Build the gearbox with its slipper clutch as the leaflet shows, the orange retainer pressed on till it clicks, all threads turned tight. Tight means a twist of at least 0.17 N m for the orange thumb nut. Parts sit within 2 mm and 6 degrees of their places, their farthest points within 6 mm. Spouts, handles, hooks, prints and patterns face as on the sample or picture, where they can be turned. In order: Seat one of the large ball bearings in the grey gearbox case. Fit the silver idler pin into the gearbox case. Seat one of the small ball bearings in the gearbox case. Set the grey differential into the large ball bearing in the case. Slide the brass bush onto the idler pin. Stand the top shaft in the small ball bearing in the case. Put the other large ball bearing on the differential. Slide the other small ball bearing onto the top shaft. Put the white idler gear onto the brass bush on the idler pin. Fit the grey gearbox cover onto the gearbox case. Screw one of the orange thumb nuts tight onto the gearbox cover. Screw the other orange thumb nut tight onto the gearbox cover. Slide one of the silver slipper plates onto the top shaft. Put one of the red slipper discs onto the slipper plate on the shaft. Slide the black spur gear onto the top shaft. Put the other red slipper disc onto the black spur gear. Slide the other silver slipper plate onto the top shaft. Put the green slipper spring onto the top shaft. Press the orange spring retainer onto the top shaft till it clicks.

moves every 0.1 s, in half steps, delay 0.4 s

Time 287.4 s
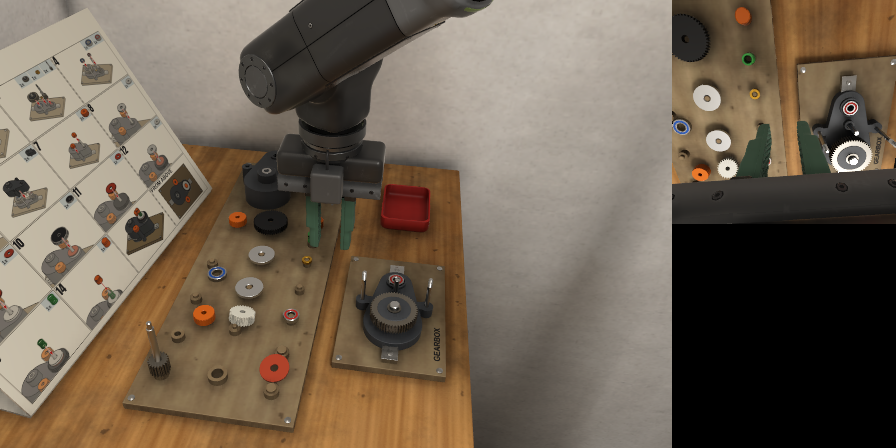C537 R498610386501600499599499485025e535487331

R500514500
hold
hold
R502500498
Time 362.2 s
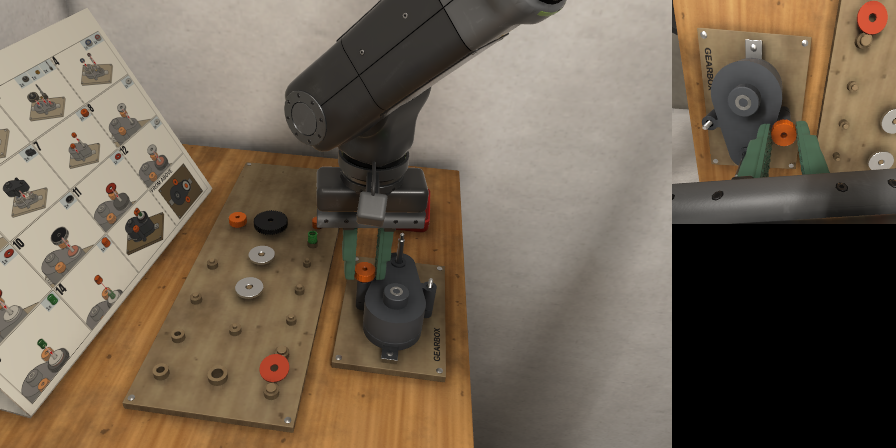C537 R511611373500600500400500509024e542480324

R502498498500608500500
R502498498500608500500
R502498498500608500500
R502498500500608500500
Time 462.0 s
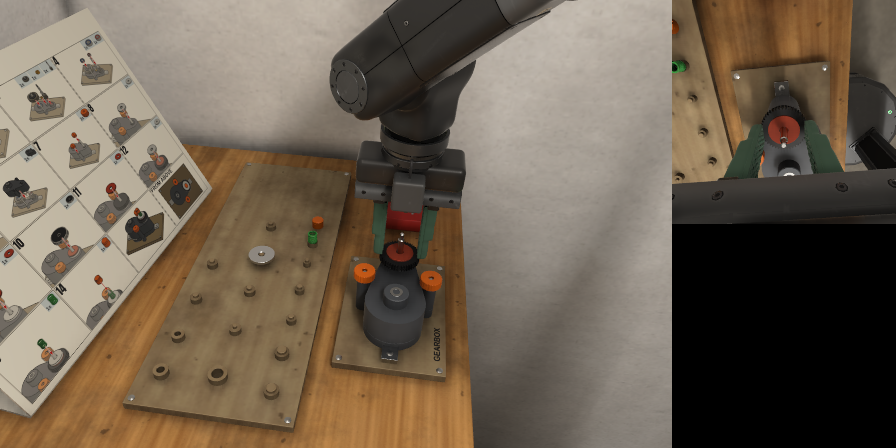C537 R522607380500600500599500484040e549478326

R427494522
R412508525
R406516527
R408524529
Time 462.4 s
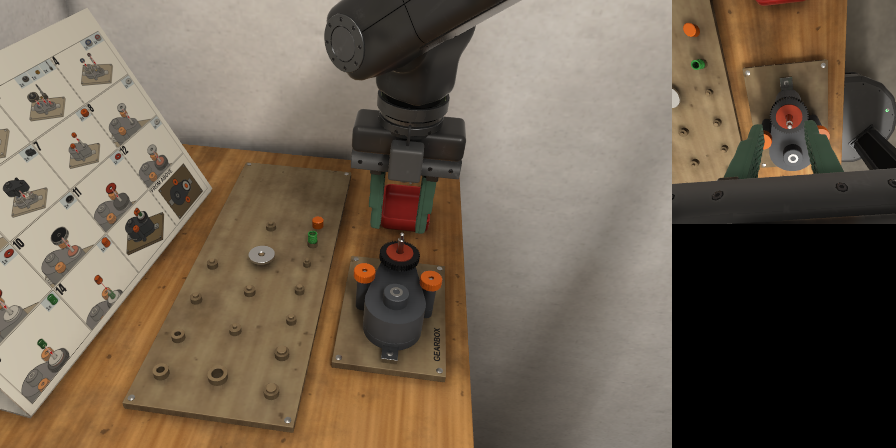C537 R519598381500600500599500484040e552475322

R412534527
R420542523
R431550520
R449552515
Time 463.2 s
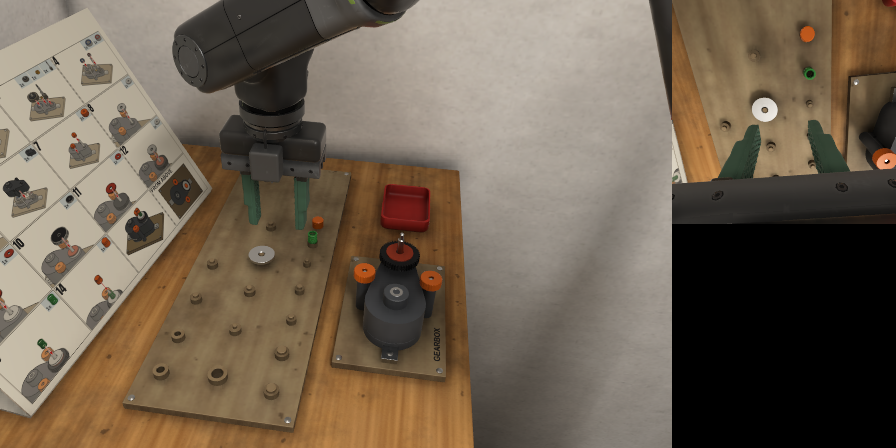C537 R483609392500600500599500484047e528493334

hold
hold
R502498498500498500500
hold
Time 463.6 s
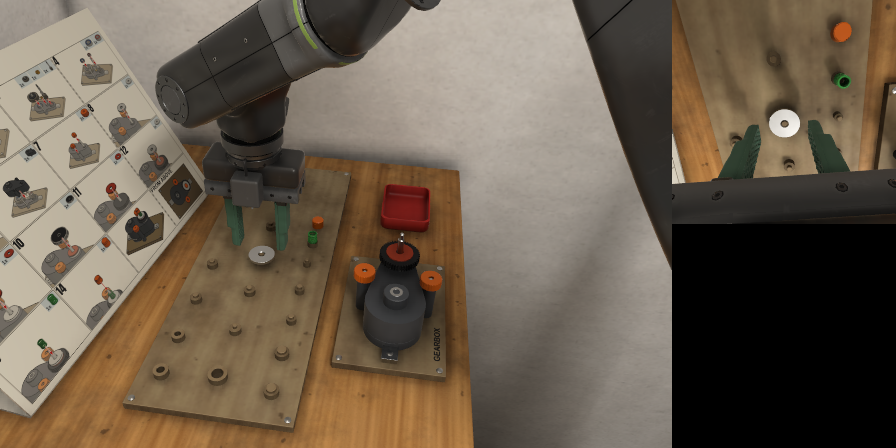C537 R479617393500600500599500484047e523499337

hold
R500508498
R500516498
R502518498
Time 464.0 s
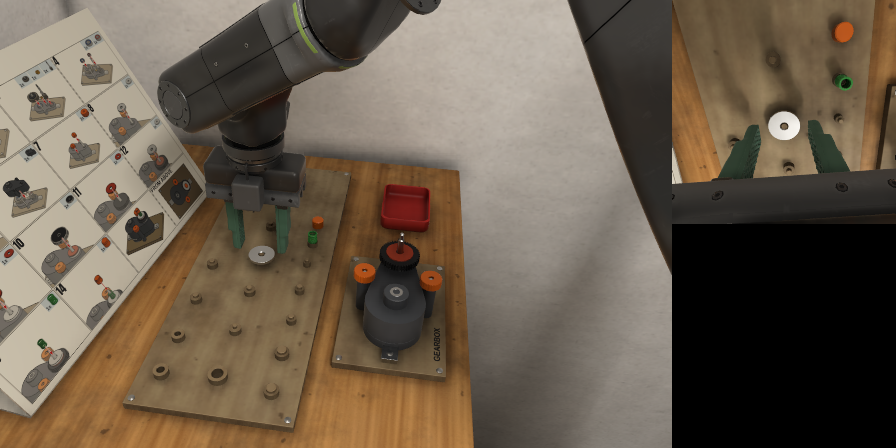C537 R479618393500600500599500485047e522499337

R502512498
R502506500
hold
hold
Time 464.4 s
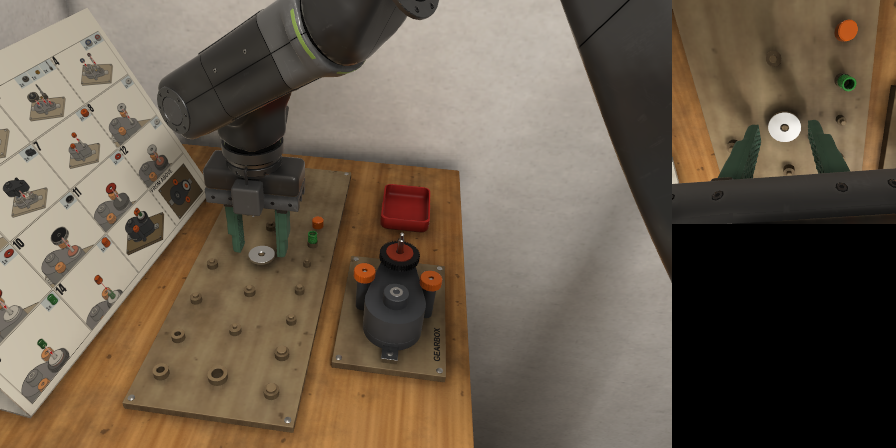C537 R479620393500600500599500485047e521500338

R502498498500500500478
hold
hold
hold
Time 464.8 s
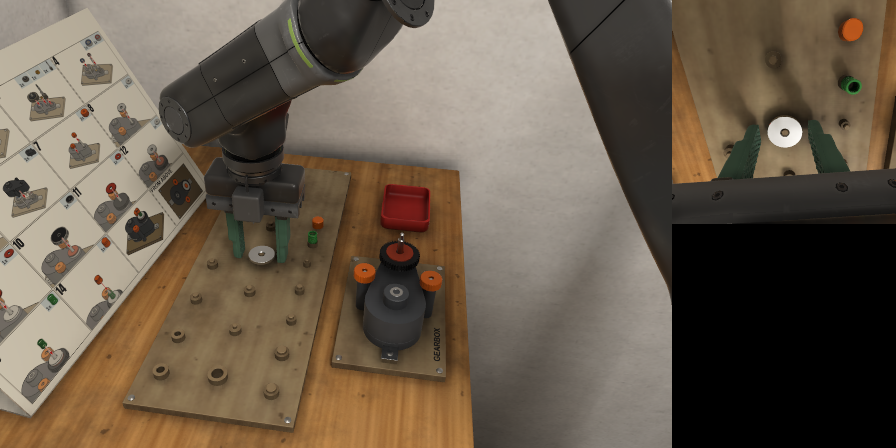C537 R479622393500600500599500485047e521501338

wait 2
R502496500
R502488500
R504474498
R510454497
R520436493
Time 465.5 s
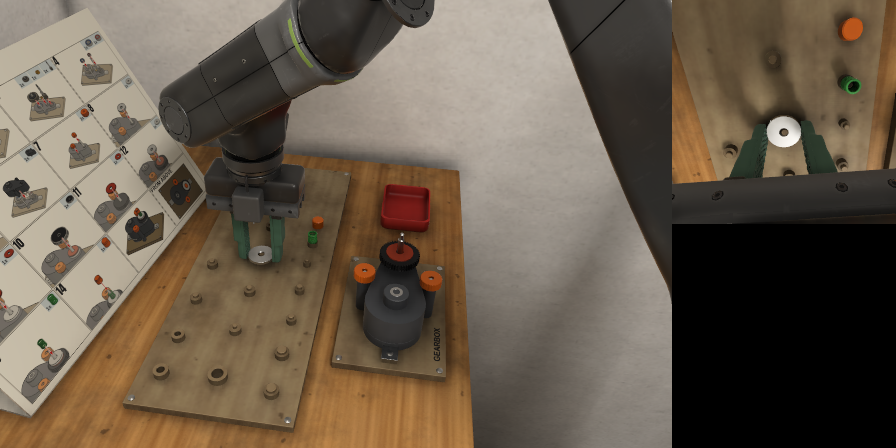C537 R479622393500600500599500485033e521501338

R543428486
R563432480
R580444477
R588456473
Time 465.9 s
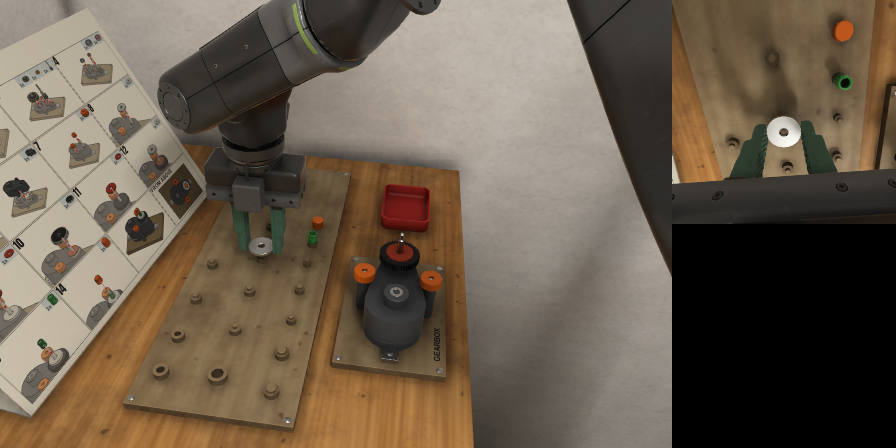C537 R480617393500600500599500485033e523498337

R590466471
R592474471
R588484473
R580492477
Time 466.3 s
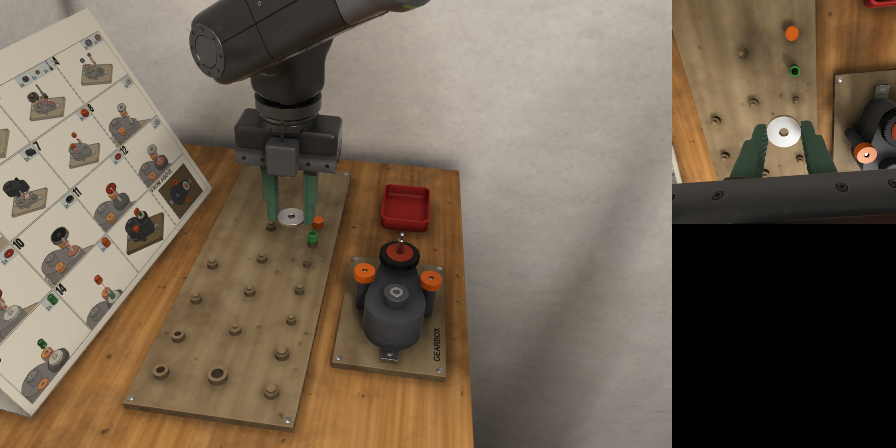C537 R492603389500600500599500485033e535486330

R565502480
R549508485
R527512490
R510514495
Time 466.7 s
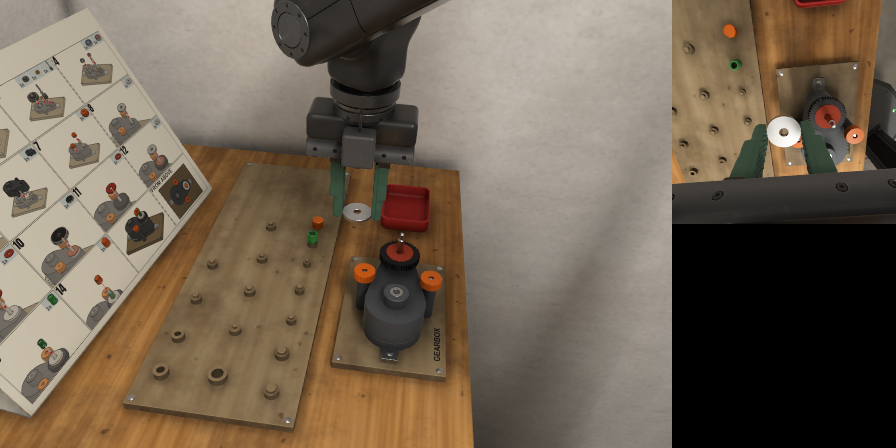C537 R511597383500600500599500485033e548477324

R502510498
hold
hold
R502498498
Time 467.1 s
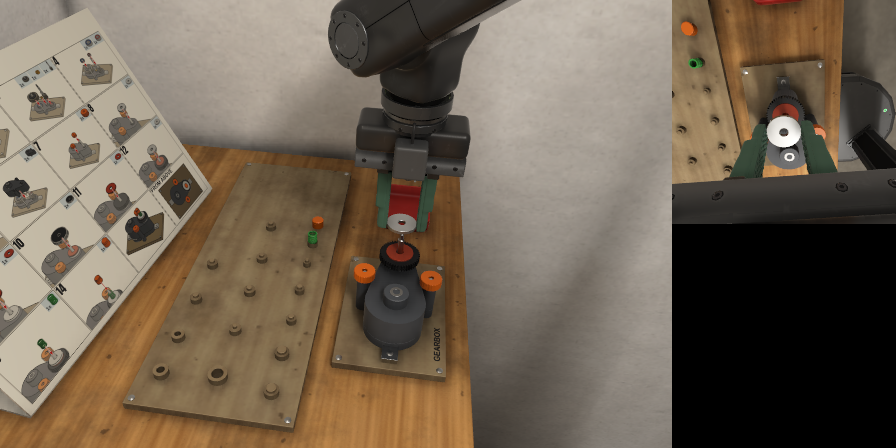C537 R522599380500600500599500485033e553475322

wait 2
R500500498
R500502498
R502506498
R502508498
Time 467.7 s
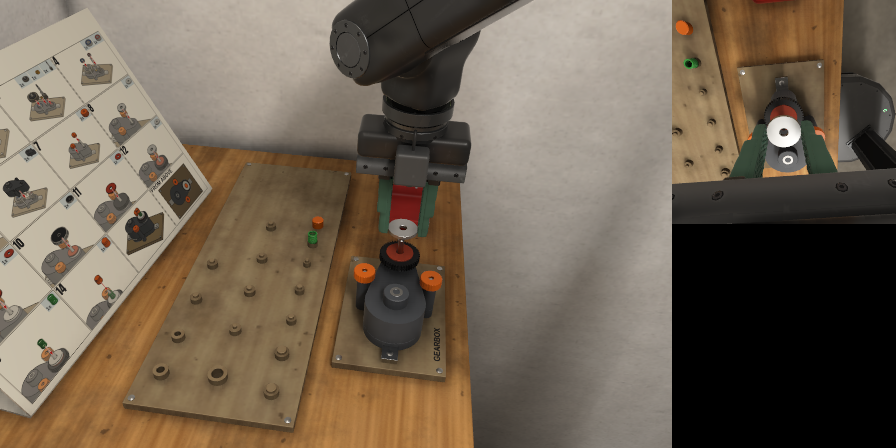C537 R522600380500600500599500485033e552475322

R502512498
R500516498
R500518498
R502518500
R502516500
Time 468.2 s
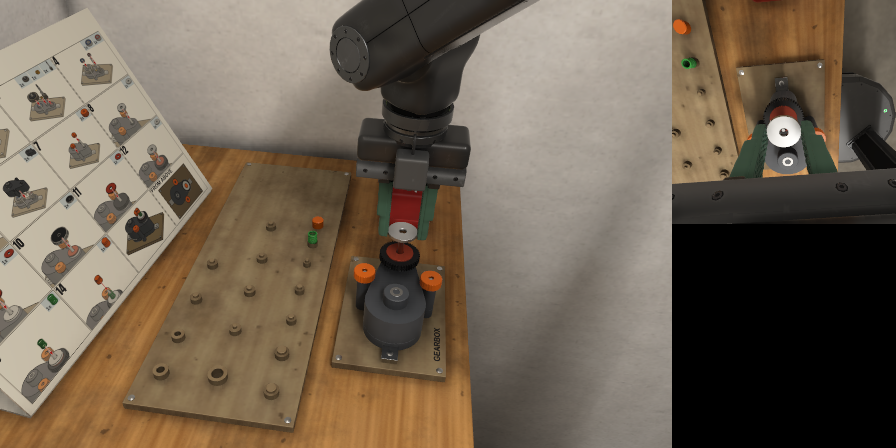C537 R522602380500600500599500485033e551476323

R502516498
R500512498
R500506498
hold
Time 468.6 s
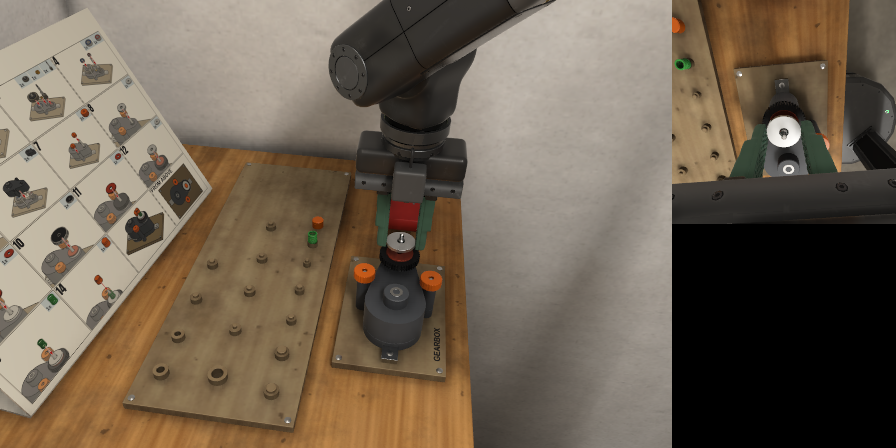C537 R522605380500600500599500485033e550477325

R502500498
hold
hold
R502500498500500500510
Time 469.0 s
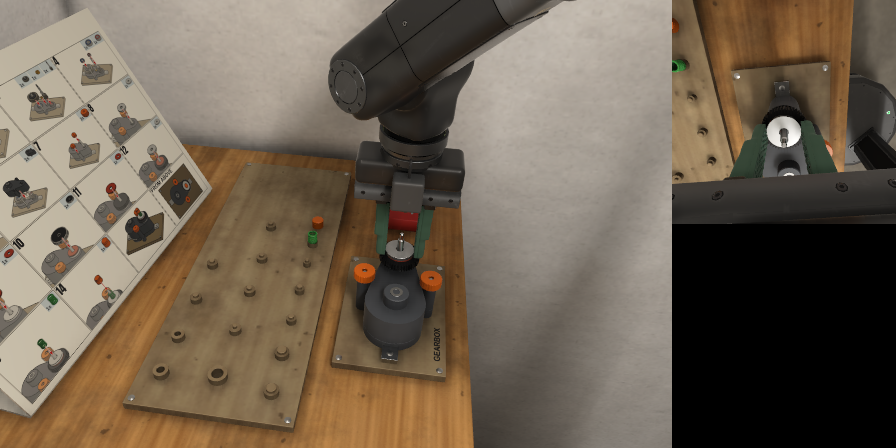C537 R522608380500600500599500485033e548478327

R502500498500500500508
hold
hold
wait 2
R500492498
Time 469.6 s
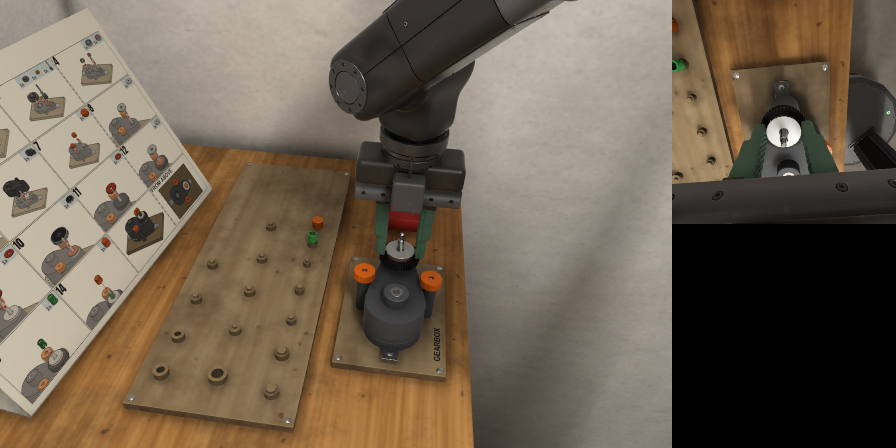C537 R522608380500600500599500485043e548478327

R500482498
R502468498500500502484
R502454500
R494454508
R477466519
R456484533
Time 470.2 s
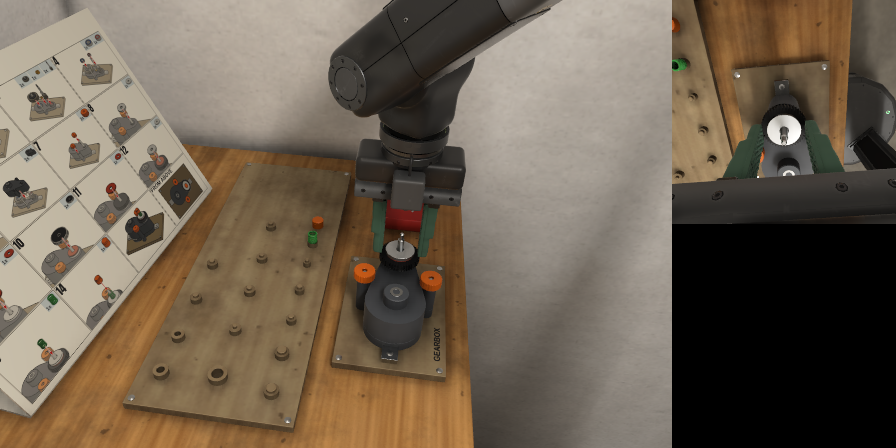C537 R522607380500600500599500485041e549478326

R439500549
R428516558
R428528558
R437540552
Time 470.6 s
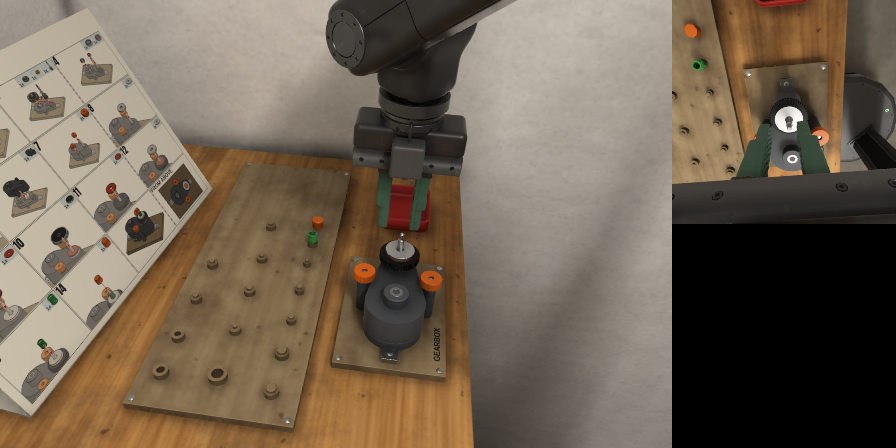C537 R520598382499600500599501485025e552476323

R447548543
R462552530502500500500
R477548517
R490538507
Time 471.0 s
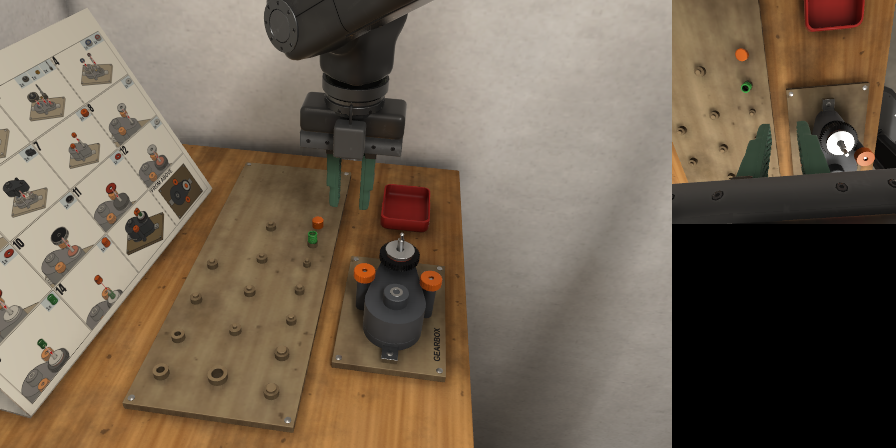C537 R505601393500600499599500485025e542484332

R498526502
R500514500
R502504498
hold
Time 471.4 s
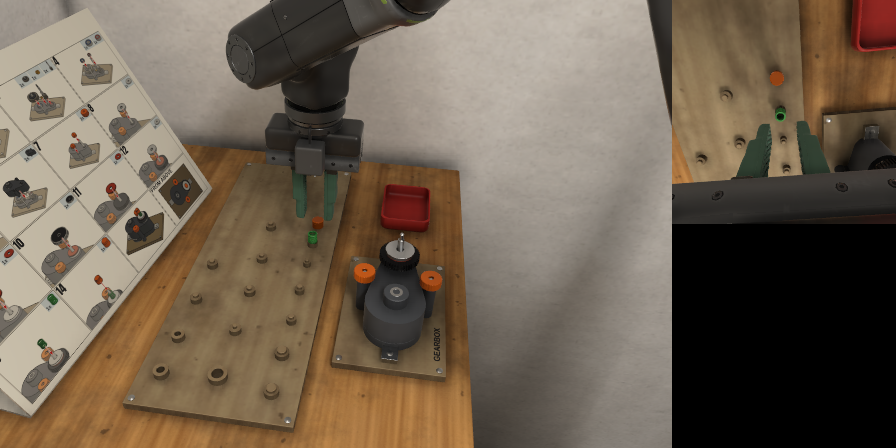C537 R496612401500600500599500485025e533493340

hold
hold
R502506500
R502514500
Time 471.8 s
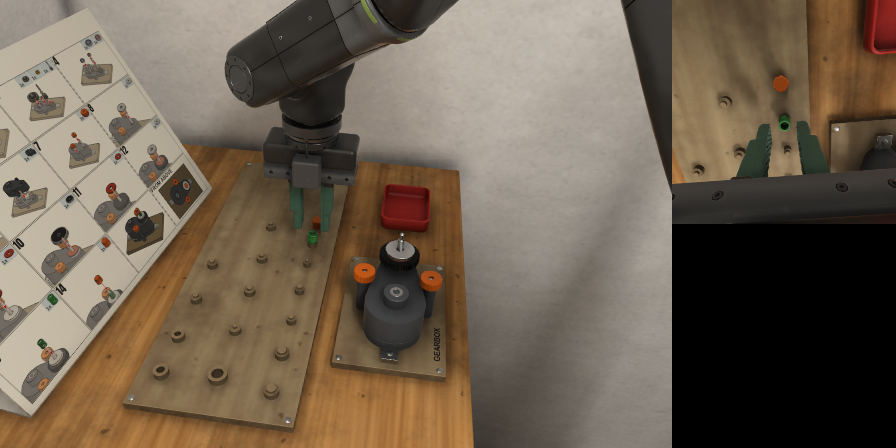C537 R496616401500600500599500485025e531495341

R502520498
R500520498
R500514498
R502508498
hold
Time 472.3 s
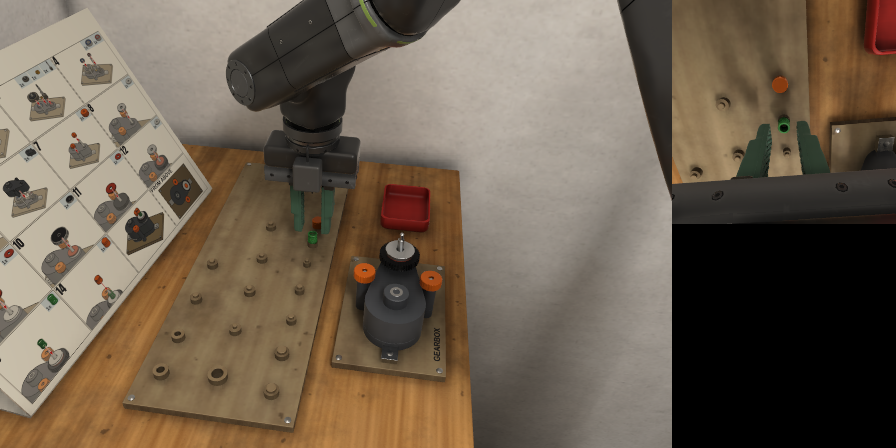C537 R496617401500600500599500485025e530496342

hold
R500498500500500500482
hold
hold
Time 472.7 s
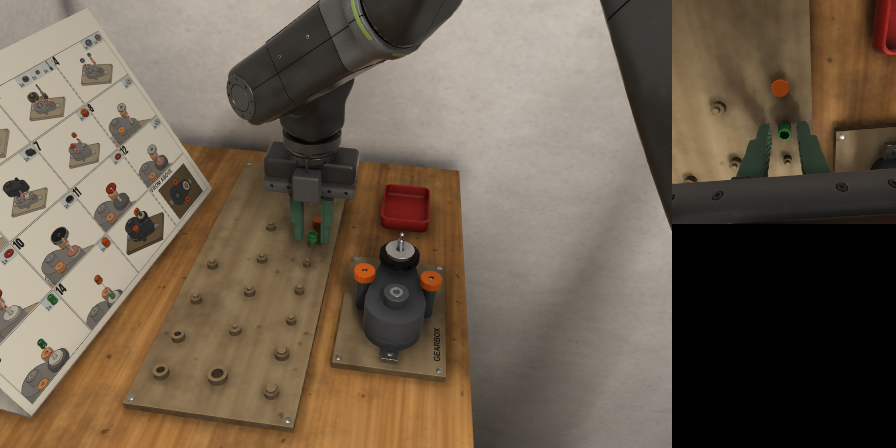C537 R496621401500600500599500485025e529498343

hold
hold
hold
R502496498
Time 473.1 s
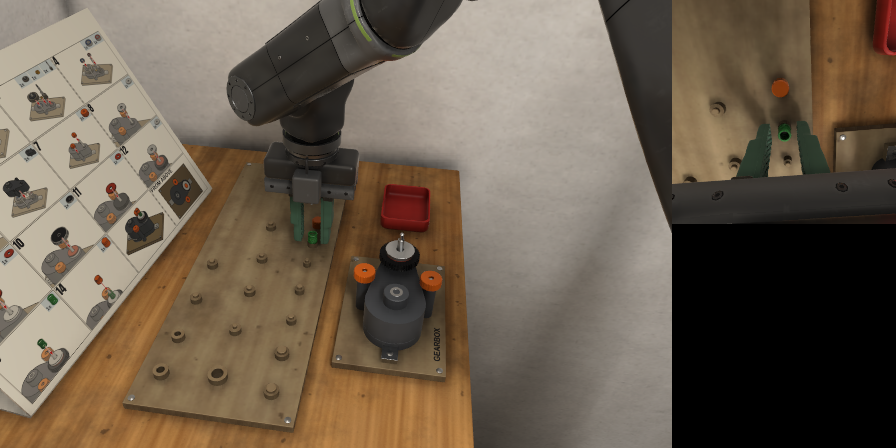C537 R496621401500600500599500485025e529498343

R502488498
R502474498
R508452494
R517432489
R532424474
